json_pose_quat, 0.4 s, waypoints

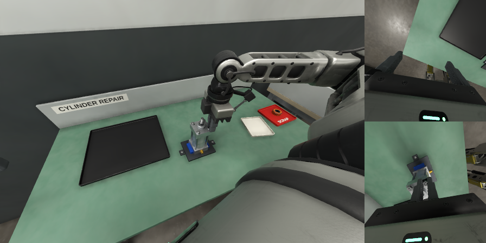R 301 -294 157, 0 0 -100, -92 38 0, 12. L 395 257 253, 0 0 -100, 0 -100 0, 110. Base. Head -33 45. Camera 108 -44 479, 59 -39 -71, -54 -84 0
{"right": {"position": [0.301, -0.294, 0.157], "rotation": [0.000, 0.556, -0.831, 0.000], "gripper": 0.012}, "left": {"position": [0.395, 0.257, 0.253], "rotation": [0.000, 1.000, 0.000, 0.000], "gripper": 0.110}, "base": [0.000, 0.000, 0.000], "head": [-0.575, 0.784]}

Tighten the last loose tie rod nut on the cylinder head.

{"right": {"position": [0.298, -0.291, 0.157], "rotation": [0.000, 0.134, -0.991, -0.001], "gripper": 0.000}, "head": [-0.573, 0.784]}
